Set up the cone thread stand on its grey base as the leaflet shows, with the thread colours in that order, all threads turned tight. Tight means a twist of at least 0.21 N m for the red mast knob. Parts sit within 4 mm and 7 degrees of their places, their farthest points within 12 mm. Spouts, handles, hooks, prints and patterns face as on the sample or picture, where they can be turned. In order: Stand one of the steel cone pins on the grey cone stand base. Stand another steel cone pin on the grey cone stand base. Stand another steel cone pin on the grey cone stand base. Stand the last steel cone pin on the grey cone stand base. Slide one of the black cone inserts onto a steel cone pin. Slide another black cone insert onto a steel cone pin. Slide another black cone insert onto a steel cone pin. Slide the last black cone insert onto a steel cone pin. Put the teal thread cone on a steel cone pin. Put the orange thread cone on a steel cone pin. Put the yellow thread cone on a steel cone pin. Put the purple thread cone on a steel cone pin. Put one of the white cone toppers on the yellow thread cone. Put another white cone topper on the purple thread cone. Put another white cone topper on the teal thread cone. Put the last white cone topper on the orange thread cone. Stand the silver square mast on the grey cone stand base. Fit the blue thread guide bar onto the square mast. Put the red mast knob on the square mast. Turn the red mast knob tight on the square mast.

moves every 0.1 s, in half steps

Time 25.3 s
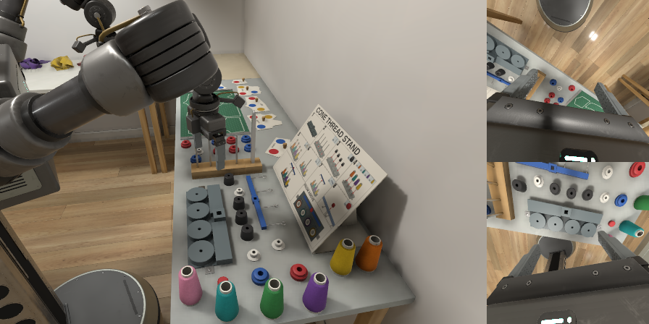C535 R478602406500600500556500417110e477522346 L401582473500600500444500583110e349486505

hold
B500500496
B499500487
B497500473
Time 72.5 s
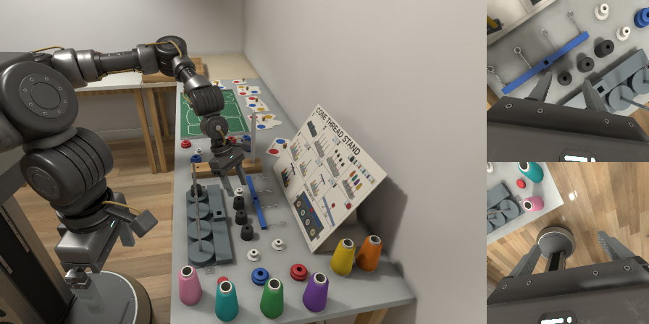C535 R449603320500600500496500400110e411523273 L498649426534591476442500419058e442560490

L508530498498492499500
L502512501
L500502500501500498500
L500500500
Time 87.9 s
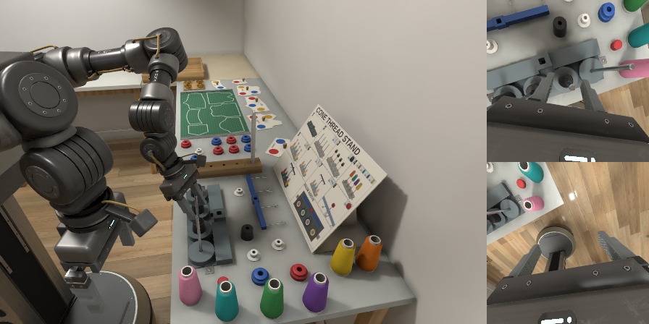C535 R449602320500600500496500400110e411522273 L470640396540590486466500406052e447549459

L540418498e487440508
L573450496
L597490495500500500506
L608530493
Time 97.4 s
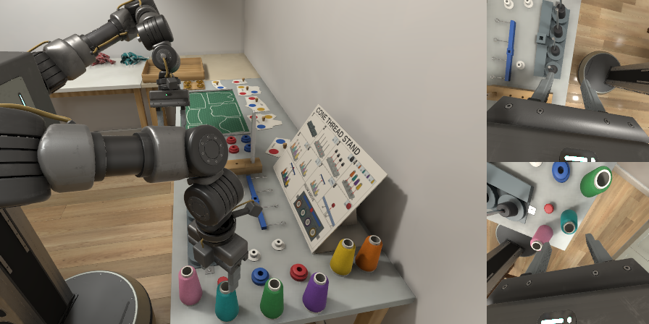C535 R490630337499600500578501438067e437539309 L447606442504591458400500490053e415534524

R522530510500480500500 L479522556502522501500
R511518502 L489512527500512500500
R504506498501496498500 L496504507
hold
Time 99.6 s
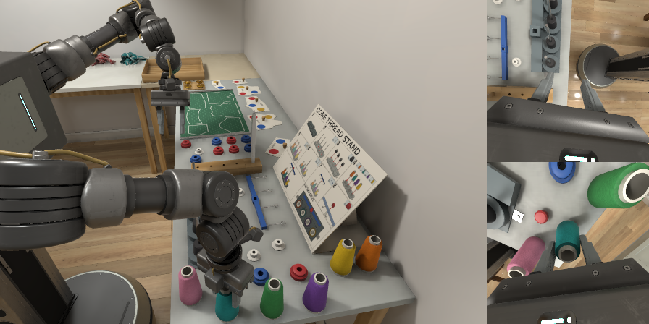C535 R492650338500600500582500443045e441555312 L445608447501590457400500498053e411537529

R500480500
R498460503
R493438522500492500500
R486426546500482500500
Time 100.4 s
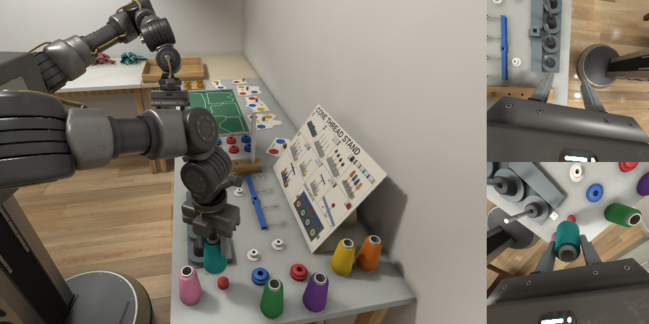C535 R483629356500600500593500463045e438539318 L445608447501590457400500498053e411537529

R423450564500474500500
R410454551499474502500
R403460536501474503500e481456482
R403470522501476503500e481462478
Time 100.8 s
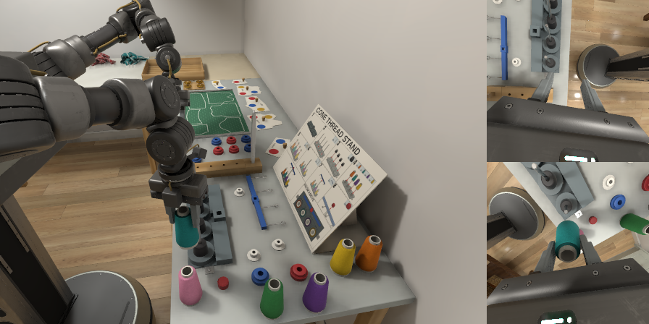C535 R465620365500600500598500481045e435530317 L445608447501590457400500498053e411537529

R421484510502480501500e486476478
R443494503500486500500
R468500500
R488500499
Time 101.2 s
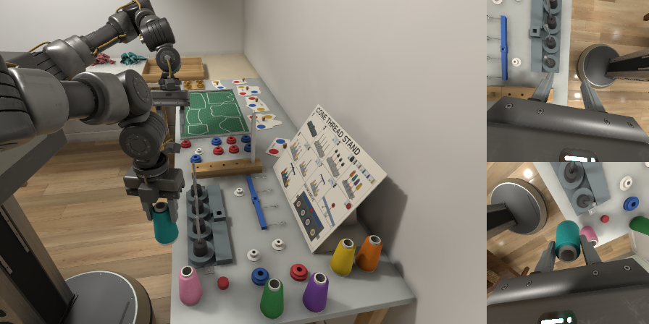C535 R455619366501600500599499489045e433526313 L445608447501590457400500498053e411537529

R498500499502500501500
hold
hold
B503500499
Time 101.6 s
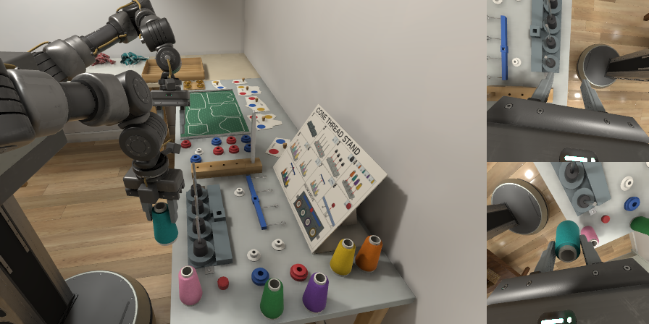C535 R455619366500600500599500489045e433526313 L445608447501590457400500498053e411537529

B513500496
R502500501 B527500491
B541500487
B552499484
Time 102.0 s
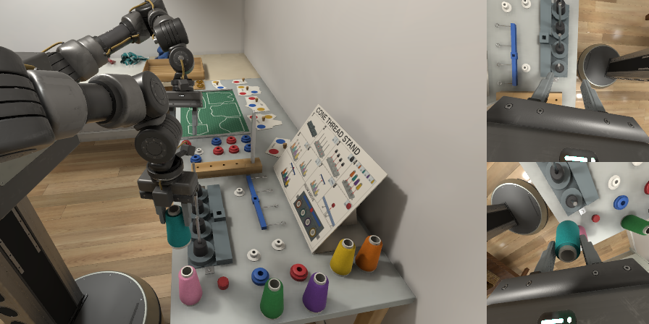C535 R466618362501600500599499486045e441526310 L459608443500590457400500500053e424537526

B560499482
B563499481
B561499482
B557499482
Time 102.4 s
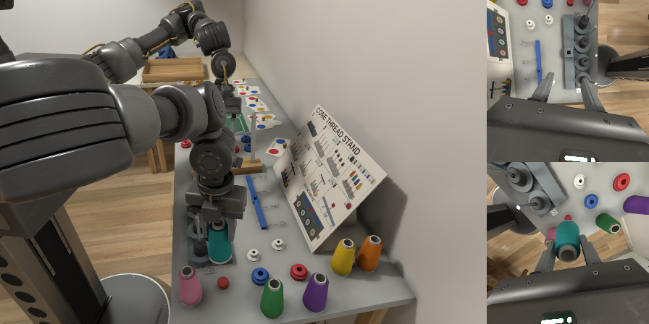C535 R491619353500600500598500480045e462526302 L488608434497590458400500506053e456537519

B550499485
B539500488
B525500492
B511500497
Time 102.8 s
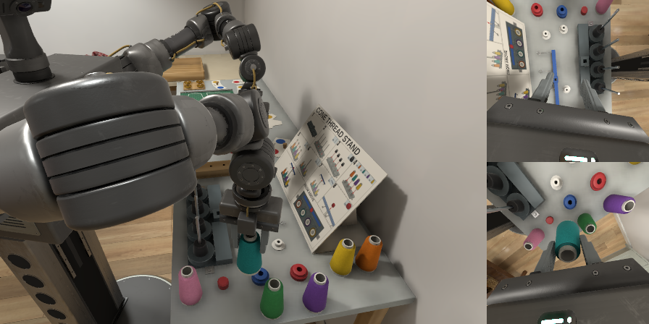C535 R505619347499600500597501477045e475526297 L505609428496591458400499509053e478537514

B502500507
B499500523
B499500539
R504500505 L502502504 B500500553
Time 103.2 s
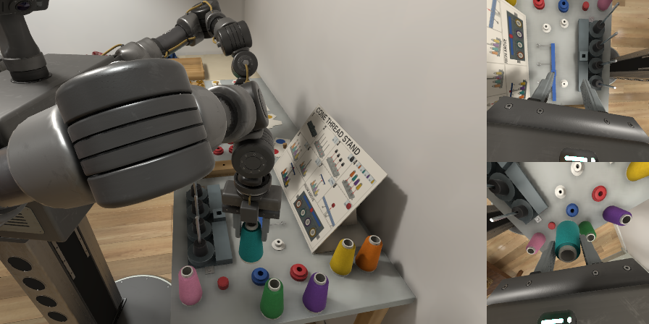C535 R506619356500600501599500485045e481526302 L500608437499591458400500501053e471537519

R504500505499498502500 B500500564
R499498504 L498500506 B500500571
B500500572
B500500570
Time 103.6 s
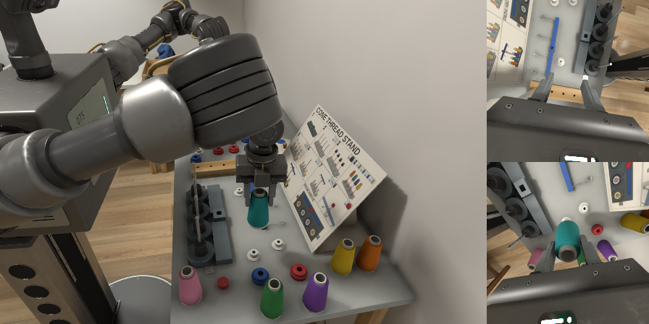C535 R511619382500600500600500506045e496526323 L487608460508590458402500481053e443538534

B500500563
L502500497 B500500554
B500500540
R499500497 B500500523
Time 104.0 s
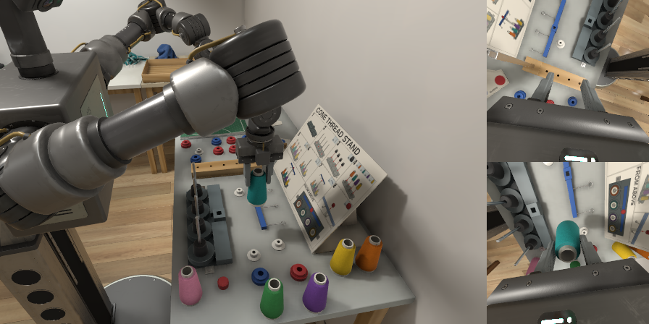C535 R511619400500600500598500521045e505526342 L476608474514590460406500467053e420538541

L501498496
R502500494
L503500495
hold
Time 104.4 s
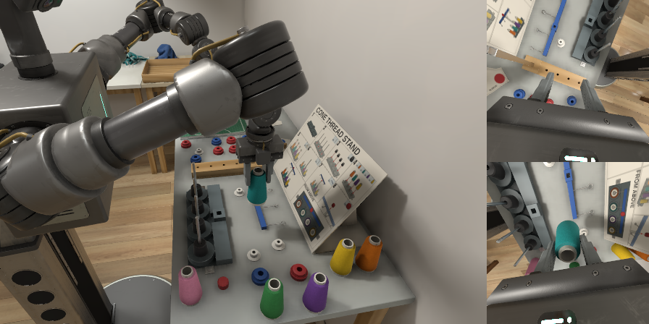C535 R511619400500600500598500521045e506526343 L476608474514591460406500467053e418537541

hold
hold
hold
hold
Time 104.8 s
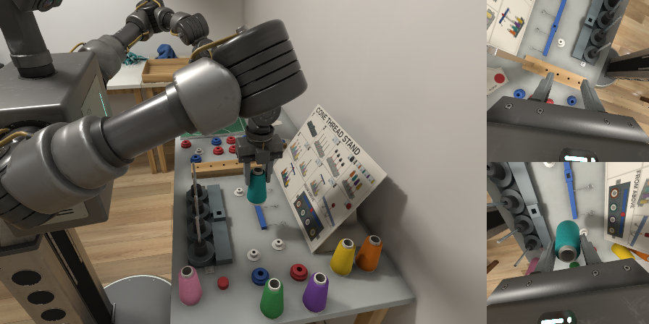C535 R511619400500600500598500521045e506526343 L476608474514590460406500467053e418537541

R492482502500494500500
R478466507500488500500
R449456519500480500500
R424458526500476500500
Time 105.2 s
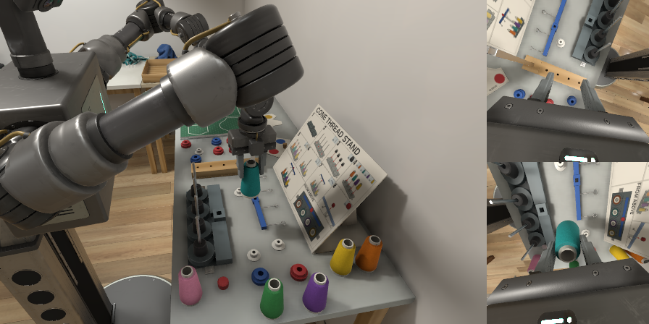C535 R504612403500600500595500531045e504523344 L476608474514591460406500467053e418537541

R408466532500472500500
R402476535499472502500
R398486537499470502500e475476551
R396492536500470500500e472478556
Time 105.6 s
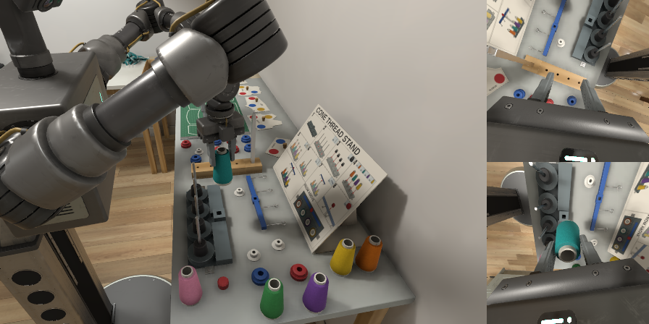C535 R484608410500600500587500549045e500517352 L476608474514591460406500467053e418537541

R399496536500472500500e473484559
R407502531500474500500e474492560
R427508526501478503500e481498550
R450512517501484503500
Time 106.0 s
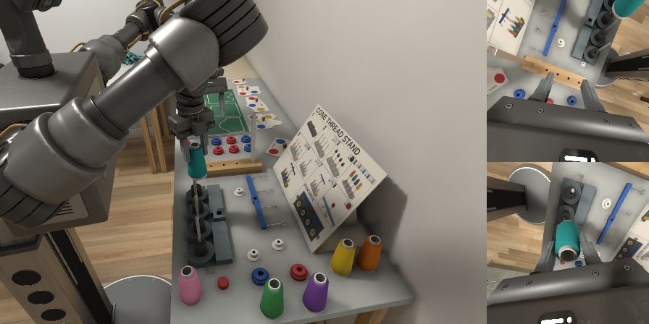C535 R467609415500600500577500563045e494515364 L476608474514590460406500467053e418537541

R476510508
R492504502500498500500
hold
hold
hold
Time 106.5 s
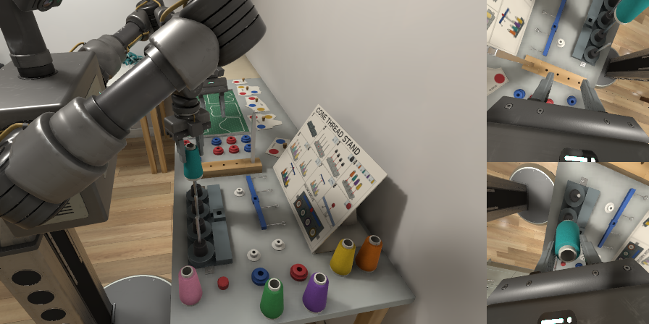C535 R465610416500600500576500565045e493515366 L476608474514590460406500467053e418537541

R500518500
R500540500
R500564500
R500578500
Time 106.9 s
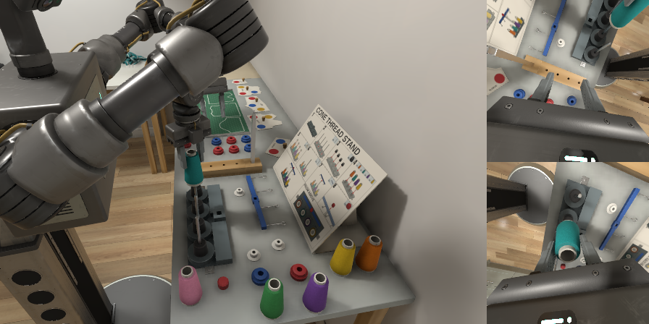C535 R465617416500600499576501565045e495521369 L476608474514590460406500467053e418537541

R500592500
R500594500
R500588500e513566528
R498578499e508558524
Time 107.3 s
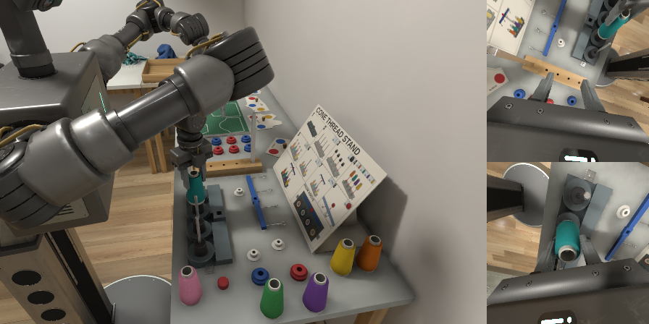C535 R465636416499600499576501565045e499535376 L476608474514590460406500467053e418537541

R500560500e505544518
R500540500
R500520500
hold
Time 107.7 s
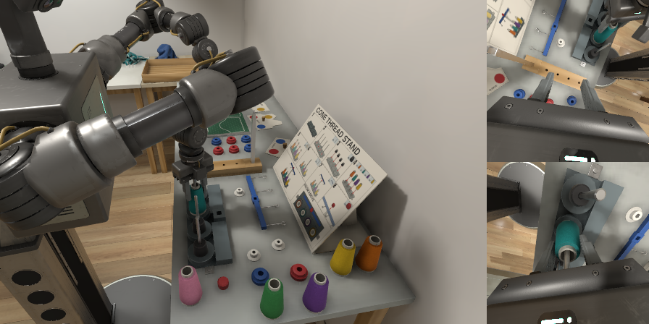C535 R465645416500600500576500565045e500542378 L476608474514590460406500467053e418537541

hold
hold
R500502500500500500515
hold
hold
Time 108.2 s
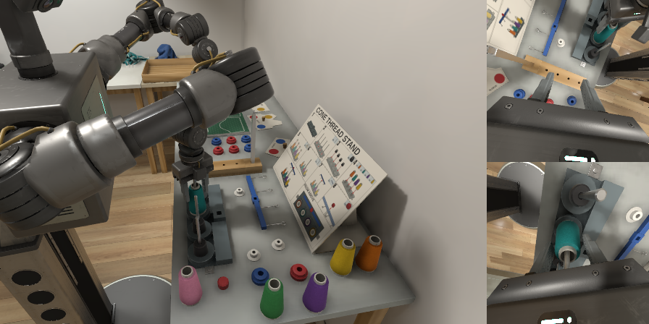C535 R465645416500600500576500565060e500542378 L476608474514590460406500467053e418538541

hold
R500488500
R500470500
R507446493498492499500
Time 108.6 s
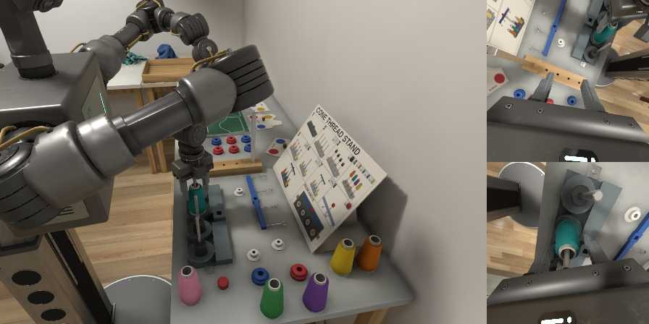C535 R465643416500600500576500565060e499540378 L476608474514590460406500467053e418538541

R521424483498480496500
R543420469494470494500
R566430455493466493500
R583450445493464493506
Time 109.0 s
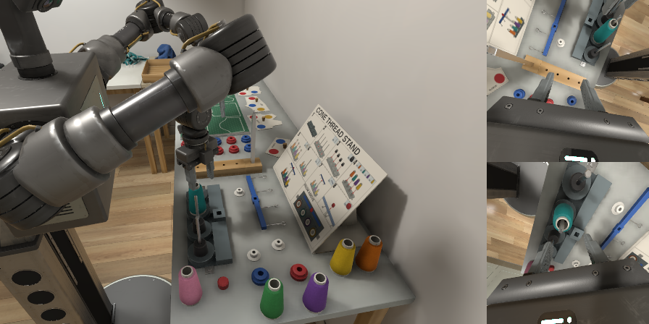C535 R473628411504600497563500577060e499527369 L476608474514590460406500467053e418538541

R593464440493464493500e511460423
R597476438494464491500e510470425
R599484439495464489500e511480426
R599490439497464491500e513490424
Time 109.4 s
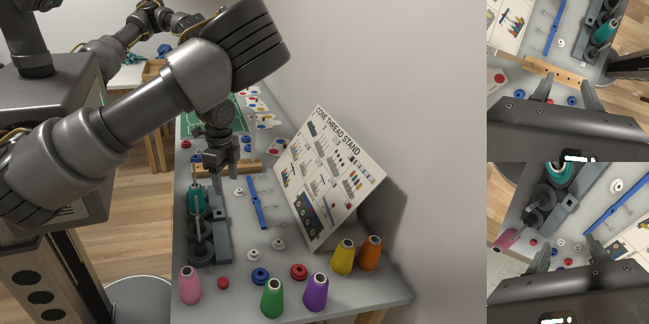C535 R492622399511599495542500591066e502521353 L476608474514590460406500467053e418538541

R601494440497464491500
R601498443497464491500
R603502444498462489500
R605504445498462489500
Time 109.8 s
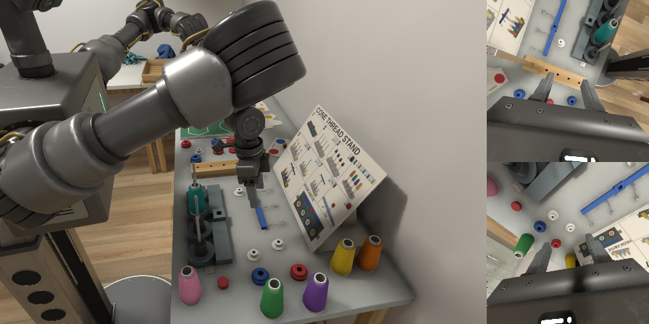C535 R513622387518598497517500598066e504522337 L476608474514590460406500467053e418537541

R602506446498464489500
R602508448498464489500e505514438
R605510452501464488500e506522434
R606512453502462487500e511542430
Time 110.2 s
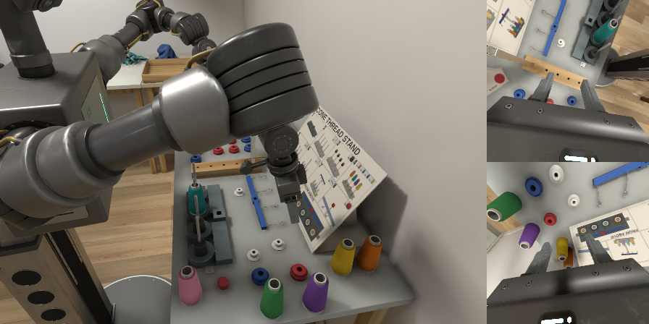C535 R534623377525597502492500600066e506525324 L476608474514590460406500467053e418537541

R605514455502462489500
R606516458502464489500
R608518462502464489500e508550452
R608518469505464489500e510554463
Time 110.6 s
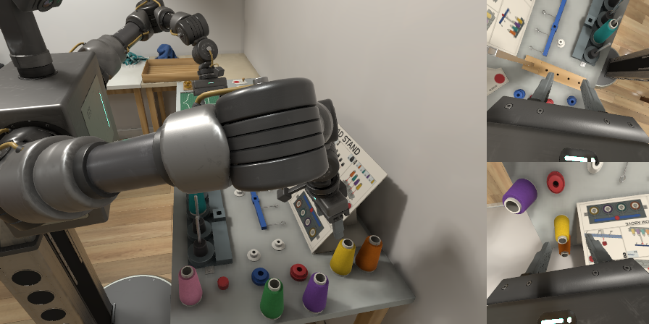C535 R556627369530595510467500594066e508535312 L476608474514590460406500467053e418537541

R608520476505464489500
R609522489505464489500
R604524507506464492500
R587520525506468492500e521554541
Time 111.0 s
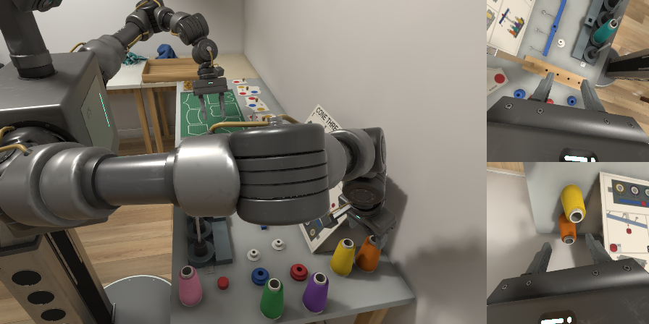C535 R577631365532592521445500584066e511544313 L476608474514591460406500467053e418537541

R559514537504476493500
R530508535503484495500
R512502522
hold
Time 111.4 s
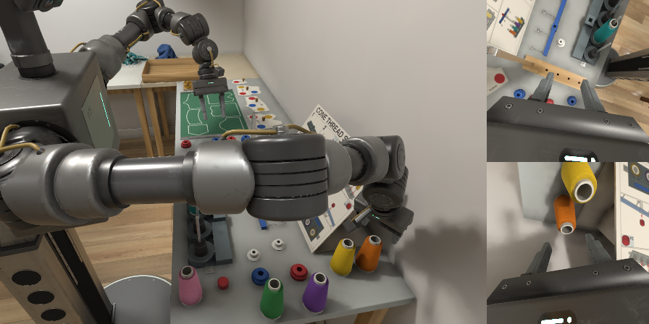C535 R586633371532591527435500576066e513550319 L476608474514590460406500467053e418537541

hold
R499500502
R499502502
R499518502
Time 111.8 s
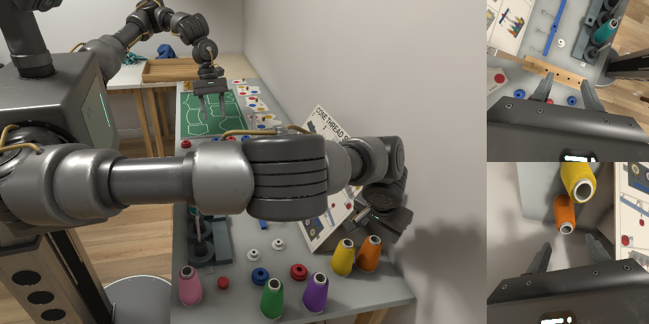C535 R586633371532591527435500576066e513550319 L476608474514591460406500467053e418537541

R499538502
R500560500
R500570500
R500564500
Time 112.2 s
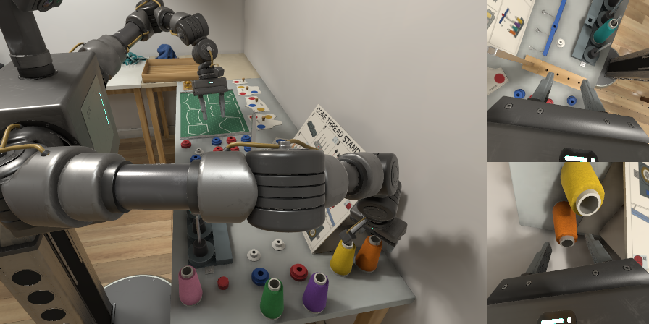C535 R586644372532591527435500576066e514557321 L476608474514590460406500467053e418537541

R498546499
R498522499
hold
R500500500
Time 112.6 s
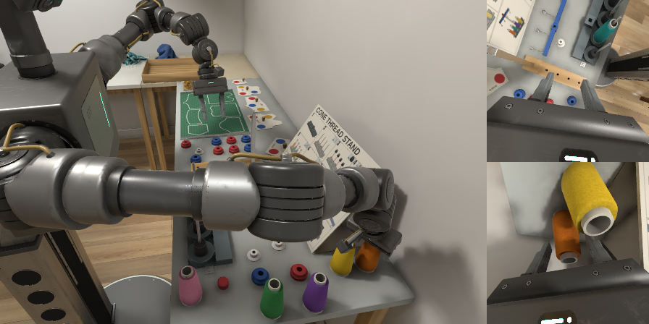C535 R586650371532591527435500576066e515561321 L476608474514590460406500467053e418537541

R500500500500500500460
R500500500500500500460
R500500500500500500460
R500498500500500500460
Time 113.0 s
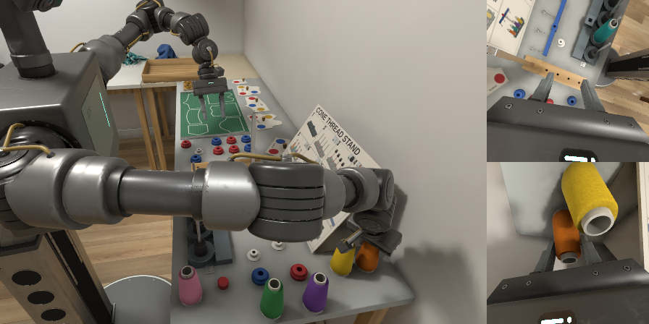C535 R586650371532591527435500576045e515562321 L476608474514590460406500467053e418537541

R500498500500500500460
R500498500500500500490
R500496500500500500490
R500480500500500500490
R498458499
R491428492500496500500
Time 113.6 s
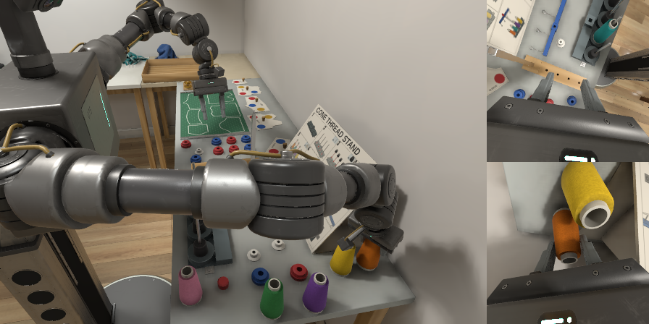C535 R586646371532591527435500576045e515559321 L476608474514591460406500467053e418537541

R482408483500494500500
R473396479500492500500
R465394484500490500500
R458392491502490501500
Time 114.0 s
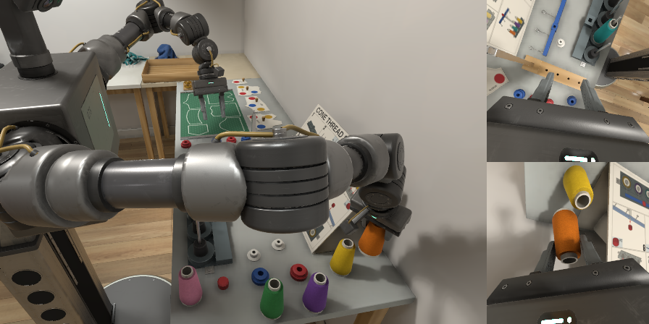C535 R581627368531591529431501573045e511546312 L476608474514590460406500467053e418537541

R451394498502490501500
R441400506500490500500e467428466
R431408514499490502500
R419418523499490502500
